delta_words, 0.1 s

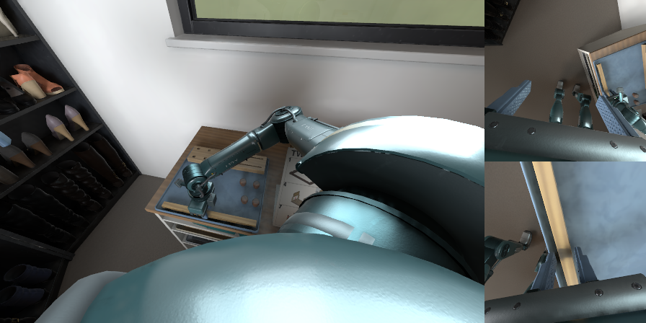R -134 573 280, 0 100 0, 20 0 98, 31. L -458 175 177, 0 100 0, 74 0 67, 110. Base. Head -42 47. Camera 610, 0 73 68, 100 0 0

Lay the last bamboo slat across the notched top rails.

R down 8 tipaway 0 L right 0
